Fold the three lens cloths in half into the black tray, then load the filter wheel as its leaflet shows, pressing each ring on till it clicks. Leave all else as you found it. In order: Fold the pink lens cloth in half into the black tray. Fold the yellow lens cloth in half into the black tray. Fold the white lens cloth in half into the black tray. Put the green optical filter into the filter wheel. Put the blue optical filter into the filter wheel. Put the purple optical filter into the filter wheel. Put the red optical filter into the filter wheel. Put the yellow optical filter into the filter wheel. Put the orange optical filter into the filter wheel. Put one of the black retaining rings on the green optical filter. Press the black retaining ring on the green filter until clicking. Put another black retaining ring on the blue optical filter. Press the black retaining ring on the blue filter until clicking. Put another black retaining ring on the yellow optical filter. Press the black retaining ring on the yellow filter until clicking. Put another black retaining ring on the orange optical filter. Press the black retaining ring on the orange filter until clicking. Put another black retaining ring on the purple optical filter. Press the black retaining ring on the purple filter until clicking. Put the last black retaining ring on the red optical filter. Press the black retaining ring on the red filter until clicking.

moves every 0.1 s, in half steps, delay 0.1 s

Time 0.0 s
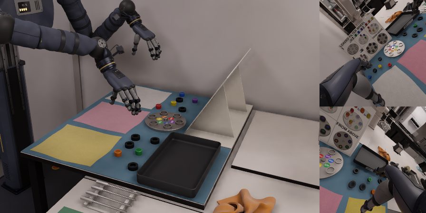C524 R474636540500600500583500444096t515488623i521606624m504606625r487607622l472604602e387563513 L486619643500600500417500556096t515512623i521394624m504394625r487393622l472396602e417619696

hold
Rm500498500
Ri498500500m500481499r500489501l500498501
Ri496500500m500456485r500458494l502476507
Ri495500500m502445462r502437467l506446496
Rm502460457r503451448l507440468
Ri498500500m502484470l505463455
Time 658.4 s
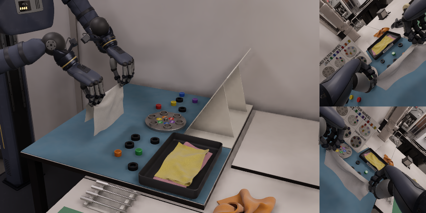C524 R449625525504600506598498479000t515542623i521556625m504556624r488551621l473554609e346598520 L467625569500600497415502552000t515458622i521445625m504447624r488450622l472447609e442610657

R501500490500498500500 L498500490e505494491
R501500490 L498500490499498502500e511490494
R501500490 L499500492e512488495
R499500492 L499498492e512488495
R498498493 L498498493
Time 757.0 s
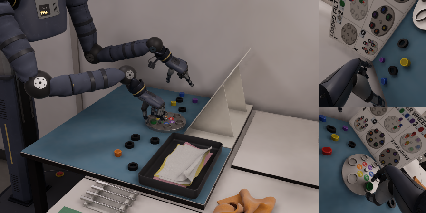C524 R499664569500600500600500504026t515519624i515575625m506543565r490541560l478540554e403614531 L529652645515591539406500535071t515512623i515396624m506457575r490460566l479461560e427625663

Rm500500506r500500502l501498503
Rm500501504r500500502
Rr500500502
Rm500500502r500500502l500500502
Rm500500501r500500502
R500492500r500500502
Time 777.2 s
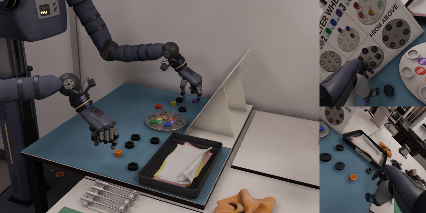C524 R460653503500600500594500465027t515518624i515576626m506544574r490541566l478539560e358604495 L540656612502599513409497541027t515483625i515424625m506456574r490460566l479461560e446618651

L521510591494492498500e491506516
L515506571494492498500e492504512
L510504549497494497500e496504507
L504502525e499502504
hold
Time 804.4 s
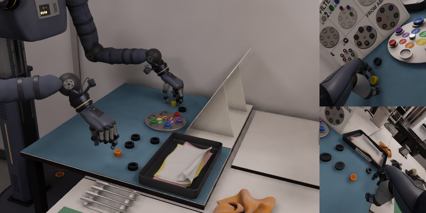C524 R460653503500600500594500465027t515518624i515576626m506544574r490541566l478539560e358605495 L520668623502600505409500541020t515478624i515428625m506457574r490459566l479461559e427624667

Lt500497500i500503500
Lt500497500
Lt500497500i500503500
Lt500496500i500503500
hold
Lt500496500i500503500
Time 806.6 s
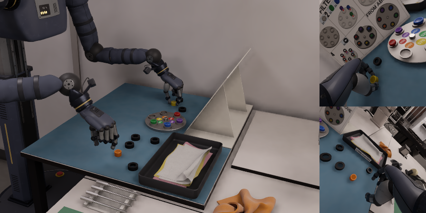C524 R460653503500600500594500465027t515518624i515576626m506544574r490541566l478539560e358605495 L520668623502600505409500541010t515470624i515434625m507456566r490459559l478460554e427624668

Lm500500499
Li501506499l501499499
L500494500t501493498i501507498m500500499r500500499
L500486500m500500499
L500480500r500500499
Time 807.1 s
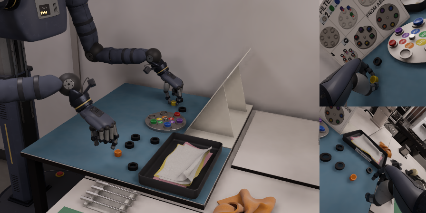C524 R460653503500600500594500465027t515518624i515576626m506544574r490541566l478539560e358605495 L520666623502600505409500541009t515469624i515434625m507456565r490458558l479459553e427624668

L498478499m500500499l500500499
L498478496t501492498i501507498r500499499
L495482493500502500500i501508498m500500499
L492482488
L486482482500504500500r500500499
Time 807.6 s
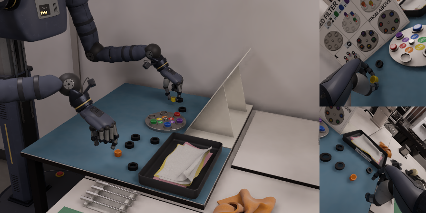C524 R460653503500600500594500465027t515518624i515576626m506544574r490541566l478539560e358605495 L519661622502600505409500542009t515469624i515435625m507456564r490457557l478459552e427624668

L478482473500506500500m500499499l500499499
L471484464500508500500t501491498
L466484454500508500500i501509498e494502498
L461486447502508501500e502500504
L461490447500506500500
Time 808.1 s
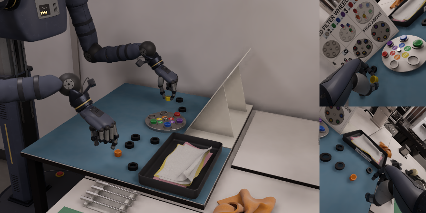C524 R460654503500600500594500465027t515518624i515576626m506544574r490541566l478539560e358605495 L511657611503600505412500548009t515469624i515434625m507455563r490457556l478458551e426625667

L462494446499508502500e504498501
L464498444499508502500e510496501
L469500444500508500500e505500488
L471502442500508500500e505502483
L474502445500508500500e515498489
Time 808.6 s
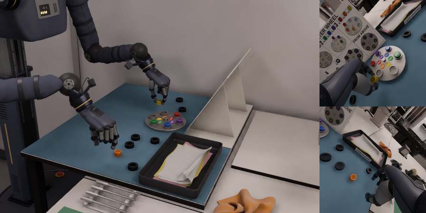C524 R460653503500600500594500465027t515518624i515576626m506544574r490541566l478539560e358605495 L502656596503600504416500554009t515469624i515435625m507455563r490457556l478458551e427625664

L477502453500508500500e515496492
L482504460500506500500e514496493
L485504468499504502500e515496498
L489504477499504502500e517496502
L490506484500504500500e510498501
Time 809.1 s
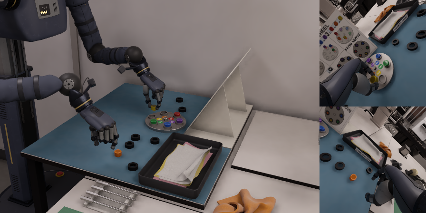C524 R460654503500600500594500465027t515518624i515576626m506544574r490541566l478539560e358605495 L498657586503600504419500558009t515469624i515435625m507455563r490457556l478458551e431624663

L492506488
L495510490
L495514493
L498512496
hold
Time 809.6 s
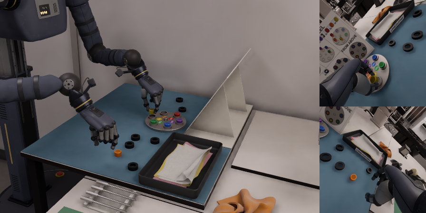C524 R460653503500600500594500465027t515518624i515576626m506544574r490541566l478539560e358605495 L496660584503600504419500559009t515469624i515435625m507455563r490457556l478458551e431624662

L500502500
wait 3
L499502502
L500506503t500491498i502510498
L500510503
L500510500
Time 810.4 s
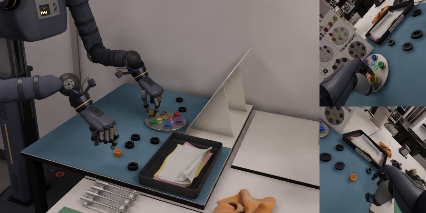C524 R460653503500600500594500465027t515518624i515576626m506544574r490541566l478539560e358605495 L496661584503600504419500559009t515469624i516435625m507455563r490457556l478458551e430624662

L500508500
L500506500
L500506500
L500504500
L500504500
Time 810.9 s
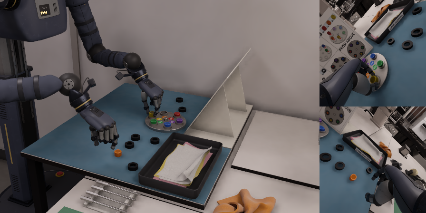C524 R460653503500600500594500465027t515518624i515576626m506544574r490541566l478539560e358605495 L496663584503600504419500559009t515469625i516435625m507455563r490457556l478458551e430624662

hold
L499502502t502490497
hold
hold
Lt501491498i501509498
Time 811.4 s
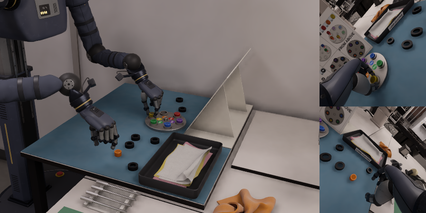C524 R460653503500600500594500465027t515518624i515576626m506544574r490541566l478539560e358605495 L496664584503600504419500559009t515469624i516435625m507455563r490457556l478458551e430624662

Lt500496499i500504499
Lt500501500i500499500
Lt500502500i500498500
Lt500503500i500497500
Lt500504500i500497500
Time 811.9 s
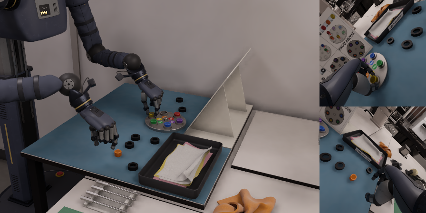C524 R460653503500600500594500465027t515518624i515576626m506544574r490541566l478539560e358605495 L496664584503600504419500559012t515471624i516433626m507455563r490457556l478458551e430624662

Lt500510500i500490500m500501504r500502502l500501501
Lt500510500m500501506r500501504l501502505
Lt500507500i500496500m500500506l500501504
Lm499500506r500501507l501502504
Li499501500m499501505r500501505l501502503
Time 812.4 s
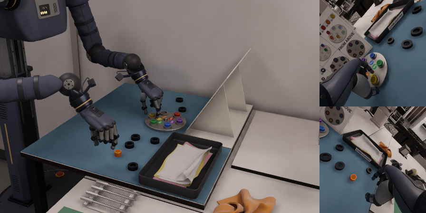C524 R460653503500600500594500465027t515518624i515576626m506544574r490541566l478539560e358605495 L496664584503600504419500559027t515481624i516424626m507455569r490458560l478460555e430624662

Lr500501504l501501503
Lr500500502
Lm500500501l500500502
hold
L500496500l500500501
L500488500
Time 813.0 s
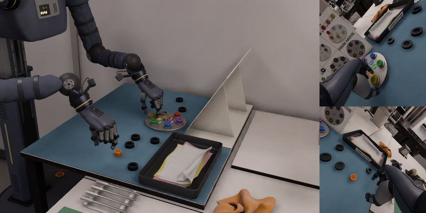C524 R460653503500600500594500465027t515518624i515576626m506544574r490541566l478539560e358605495 L496664584503600504419500559027t515482624i515424626m506457574r490460566l478461559e430624662

L500478500
L500472500
L502470504
L503470508500496500500
L506476511
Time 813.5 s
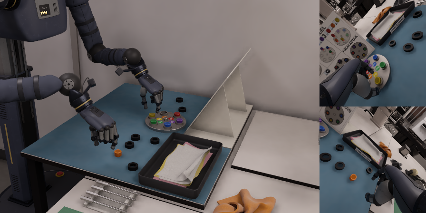C524 R460653503500600500594500465027t515518624i515576626m506544574r490541566l478539560e358605495 L497657585503600504419500558027t515482624i515424626m506457574r490460566l478461559e431624663

L506484511500496500500
L505492507
hold
hold
L500498503
L507494517499496502500
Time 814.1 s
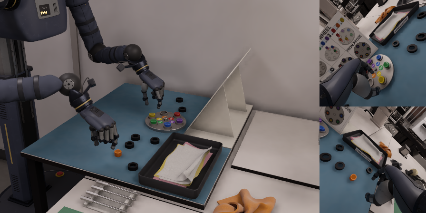C524 R460653503500600500594500465027t515518624i515576626m506544574r490541566l478539560e358605495 L497654587503600504418500557027t515482624i515424626m506457574r490460566l478461559e431624663

L520484547499492504500
L535468584498486506500
L546448615496482507500
L547428634496480507500
L539412641496482505500
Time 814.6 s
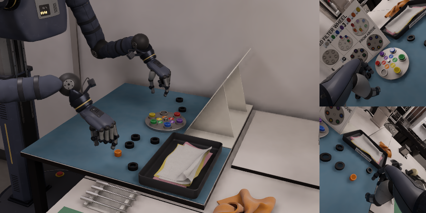C524 R460653503500600500594500465027t515518624i515576626m506544574r490541566l478539560e358605495 L506644610498600502411497545027t515482625i515424626m506457574r490460566l478461559e434620676

L529402634497486500500e510472573
L516404615498490496500
L507416589
L501440559501498498500
L499468531
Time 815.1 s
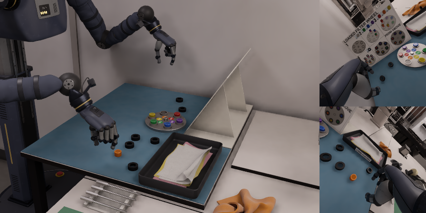C524 R460653503500600500594500465027t515518624i515576626m506544574r490541566l478539560e358605495 L511621637500600500408500538027t515482625i515424626m506457574r490460566l478461559e436613692

hold
L502496507501500498500
hold
hold
R505500510
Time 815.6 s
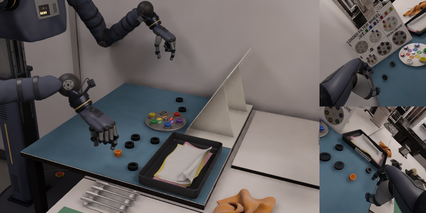C524 R460654503500600500594500465027t515518624i515576626m506544574r490541566l478539560e358605495 L510619638500600500408500538027t515482625i515424626m506457574r490460566l478461559e436613693

R511500518500498500500
R516502522
R519502524500496500500
R522506530500496500500
R522510533498494499500
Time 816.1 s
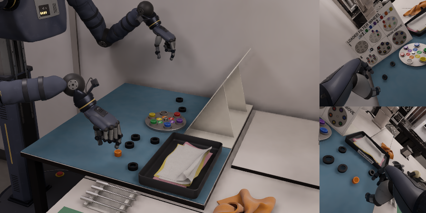C524 R464655508500600500595500468027t515518624i515576626m506544574r490541566l478539560e362607498 L510619638500600500408500538027t515482625i515424626m506457574r490460566l478461559e436613693

R522516533498494499500
R523520531500494500500
R519522527500494500500
R513524519500494500500
R507524514500494500500
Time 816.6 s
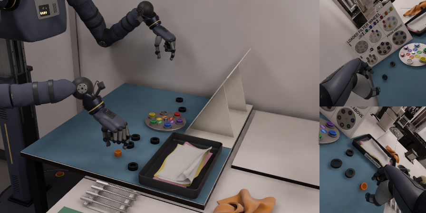C524 R469661514500600501596500473027t515518624i515576626m506544574r490541566l478539560e367610502 L510619638500600500408500538027t515482625i515424626m506457574r490460566l478461559e436613693

R503524508
R500522506497498500500
R500520506
R502516504
R502512504
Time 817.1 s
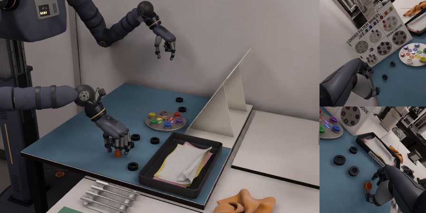C524 R469667514500600500597500475027t515518624i515576626m506544574r490541566l478539560e367612503 L510619638500600500408500538027t515482625i515424626m506457574r490460566l478461559e436613693

hold
R499500504500500500500
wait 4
R502498504
R502496507
hold
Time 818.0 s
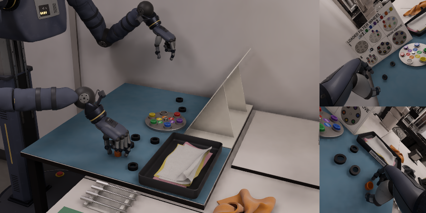C524 R469668515500600500597500475027t515518624i515576626m506544574r490541566l478539560e367612504 L510619638500600500408500538027t515482625i515424626m506457574r490460566l478461559e436613693

hold
hold
R502498504t500504500i500495500
R503498505
Rt500504500i500495500
Rt500503500i500495500
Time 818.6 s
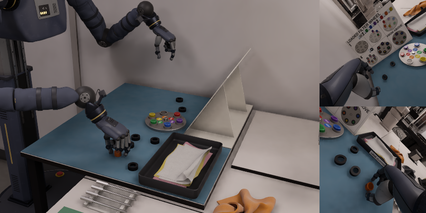C524 R470668515500600500597500475021t515522624i515571626m506544574r490541566l478539560e368612504 L510619638500600500408500538027t515482625i515424626m506457574r490460566l478461559e436613693

Rt500503500i500495500
Rt500503500i500495500
Rt500504500i500495500
Ri500495500
Rt500504500i500494500
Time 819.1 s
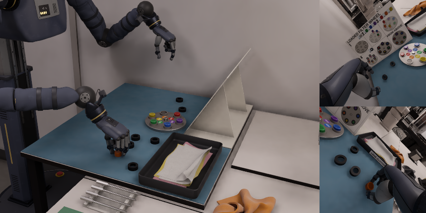C524 R470668515500600500597500475013t515526624i516564626m506544574r490541566l478539560e368612504 L510619638500600500408500538027t515482625i515424626m506457574r490460566l478461559e436613693

Rt499500500i500498499
Rt500504499i501494498m500500499r500500499l501500499
Rt500509498i501491497m500500497r500500497l501500497
Rt501510498
Rt501510498m500500497r500500497l501500497
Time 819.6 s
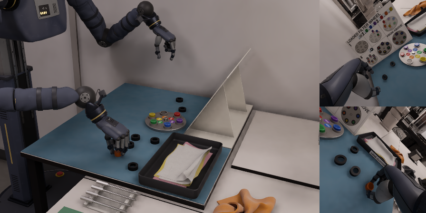C524 R470668515500600500597500475011t515527624i515562625m507544572r490541564l479539557e368612504 L510619638500600500408500538027t515482625i515424626m506457574r490460566l478461559e436613693

Ri501491498m500500497r500500497l501500497
Rm500500497r500500497 Le496512478
Rm500500497r500500497l500500498 Le488526453
Rt501510497m500500497r500500497l500500498 Le486534437
Rm500500497l500501498 Le489530437
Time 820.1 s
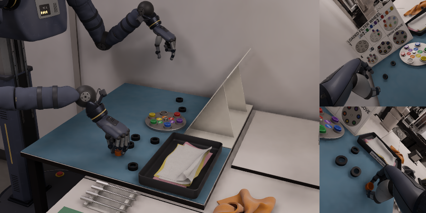C524 R470667516500600500597500475011t515527624i515562626m507544567r490540559l479539554e368612504 L510620639500600500408500538027t515482625i515424626m506457574r490460566l478461559e434617685

Le491522447
Ri502490497m500500497r500501498l500501499
hold
hold
Rt501510498m500501499r499501499l500501499
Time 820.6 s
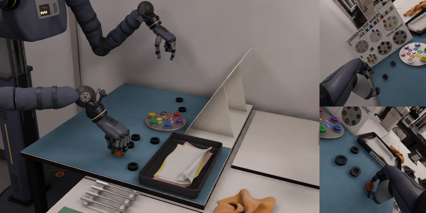C524 R470667516500600500597500475011t515527624i516562626m507544564r490541557l479541552e368612504 L510620639500600500408500538027t515482625i515424626m506457574r490460566l478461559e433620678

L500500497
R500498500
R500488503r500502499
R500478503
R500476503
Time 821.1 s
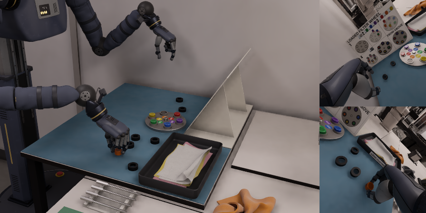C524 R470665516500600500597500475011t515527624i516562626m507545563r490543556l478541551e368612504 L510620639500600500408500538027t515482625i515424626m506457574r490460566l478461559e433620678

R502478504
R502480507500498500500
R504482511
R505484515500496500500
R507486522500494500500
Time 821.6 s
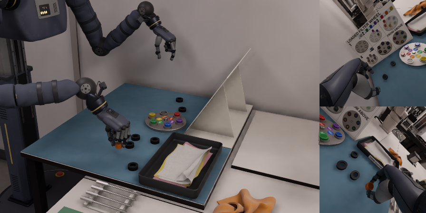C524 R471660518500600500597500477011t515527624i516562626m507545563r490543556l478541551e369611503 L510620639500600500408500538027t515482625i515424626m506457574r490460566l478461559e433620678

R509484529500494500500
R514482536500494500500
R516482546500494500500
R518484556500492500500
R523484565500492500500
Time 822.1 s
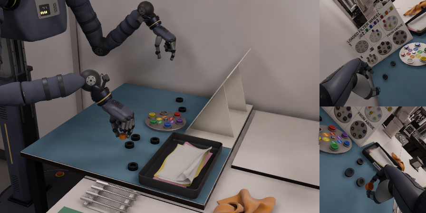C524 R475655531500600500599500484011t515527624i516562626m507545563r490543556l478541551e374613506 L510620639500600500408500538027t515482625i515424626m506457574r490460566l478461559e433620678

R527484572500492500500
R532488579500492500500e549510532
R535490581500490500500
R538492581500490500500
R541494578500490500500
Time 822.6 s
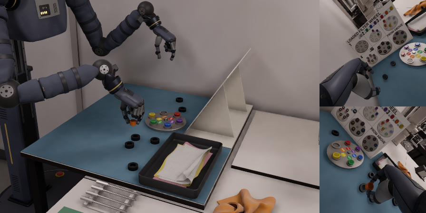C524 R483653550500600500600500491011t515527624i516562626m507545563r490543556l478541551e387616516 L510620639500600500408500538027t515482625i515424626m506457574r490460566l478461559e433620678

R542496574500490500500
R541500571500490500500
R544502571501490498500
R544502571501490498500
R544502568500490500500
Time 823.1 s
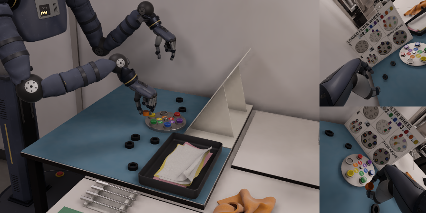C524 R494653569500600500600500500011t515527624i516562626m507545563r490543556l478541551e401615529 L510620639500600500408500538027t515482625i515424626m506457574r490460566l478461559e433620678

R541506565500492500500
R538506560501492498500
R533506553501492498500e538482533
R529508546500492500500e539476519
R524508540500494500500e537472509
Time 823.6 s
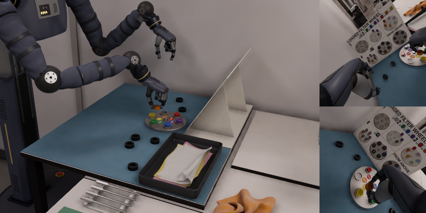C524 R505655586499600500600501509011t515527624i516562626m507545563r490543556l478541551e412610539 L510620639500600500408500538027t515482625i515424626m506457574r490460566l478461559e433620678

R519508533501494498500e533474505
R517506526501496498500e527476502
R513506522500496500500e523482504
R511506518500496500500e520484504
R509508514e516486503
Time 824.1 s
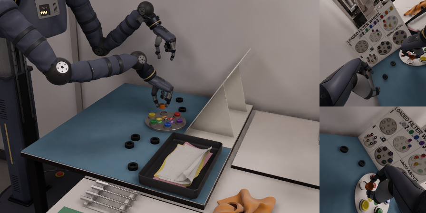C524 R508657592500600500599500512011t515527624i516562626m507545563r490543556l478541551e419604541 L510620639500600500408500538027t515482625i515424626m506457574r490460566l478461559e433620678

R506510511501498498500e510490504
R503514508e507492504
R503516505t502510498e507494504
R502510504500500500500
hold
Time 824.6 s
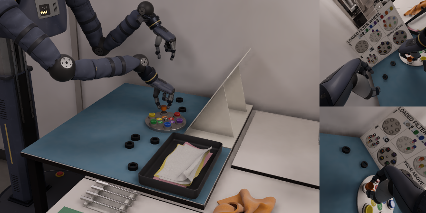C524 R510660594500600500599500513011t516527624i516562626m507545563r490543556l478541551e422602542 L510620639500600500408500538027t515482625i515424626m506457574r490460566l478461559e433620678

hold
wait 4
R500500497
R498502496
hold
hold
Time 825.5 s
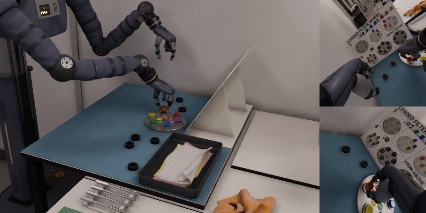C524 R510661593500600500599500513011t516527624i516562626m507545563r490543556l478541551e421603541 L510620639500600500408500538027t515482625i515424626m506457574r490460566l478461559e433620678

hold
R500502500
R503506500e507494498
R502508501e508490497
R500508500e507490495
R498508499e507492495
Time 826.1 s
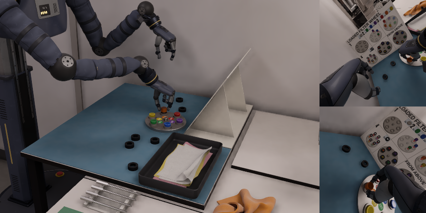C524 R510662593500600500599500513011t516527624i516562626m507545563r490543556l478541551e422601541 L511620639500600500408500538027t515482625i515424626m506457574r490460566l478461559e433620678

R500506497e507492495
R500504500e507492495
R500504500e507492495
R500504500e507492495
R500504500e508492497
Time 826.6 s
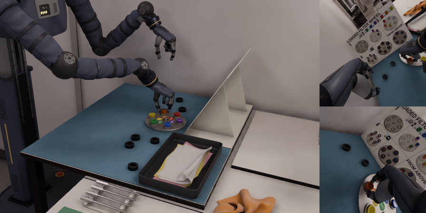C524 R510664593500600500599500513011t516527624i516562626m507545563r490543556l478541551e424599540 L510620639500600500408500538027t515482625i515424626m506457574r490460566l478461559e433620678

Re505494497
hold
hold
Rt500505499i500495499
Rt500501500i500500501
Rt500499500i500502500
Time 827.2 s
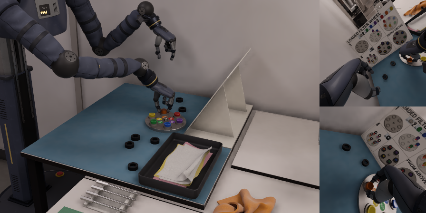C524 R510664593500600500599500513012t516527624i516562626m507545563r490543556l478541551e425598539 L510620639500600500408500538027t515482625i515424626m506457574r490460566l478461559e433620678

Rt500497500i500503500
Rt500496500i500504499
Rt500493500i500510500m500500502r500499502l500499501
Rt500489500i500517499m500500504r500496504l501497503
Rt499493500i499512500m500500506r500499505l500498505
